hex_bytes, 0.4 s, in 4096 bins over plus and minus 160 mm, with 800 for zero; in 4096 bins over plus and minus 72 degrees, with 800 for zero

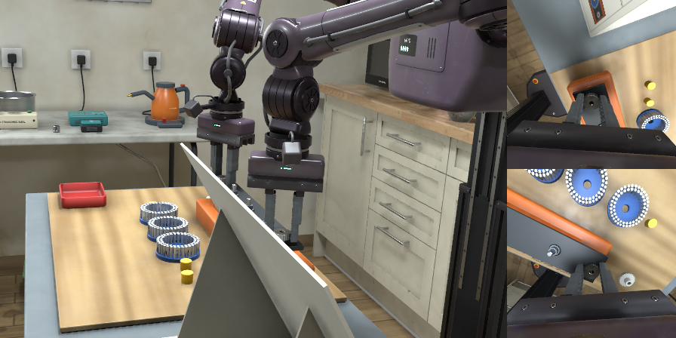R -42 336 1235, 0 100 0, -78 0 63, 26. L 61 336 932, 0 100 0, -100 0 8, 26. Base. Camera 435, 1 25 97, 100 -5 0

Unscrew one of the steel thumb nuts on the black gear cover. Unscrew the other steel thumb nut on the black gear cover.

8028097FF8028002ABD8F8008007F18027FD2ABD91800800800
